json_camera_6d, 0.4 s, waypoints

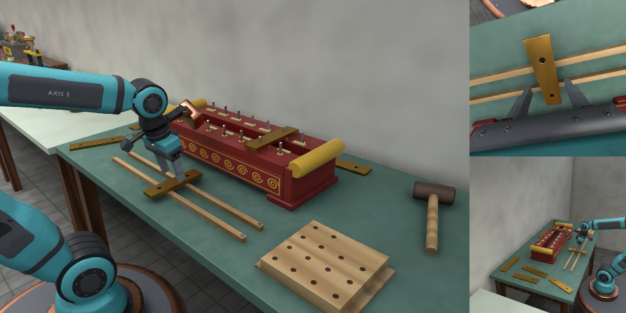R -168 44 996, 19 81 56, -70 -29 66, 64. Camera 1280, -3 -90 -43
{"arm": {"position": [-0.168, 0.044, 0.996], "rotation": [-0.692, 0.513, -0.509, -0.697, -0.289, 0.656], "gripper": 0.064}}

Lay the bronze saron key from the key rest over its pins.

{"arm": {"position": [-0.168, 0.066, 1.009], "rotation": [-0.693, 0.506, -0.514, -0.697, -0.290, 0.655], "gripper": 0.064}}
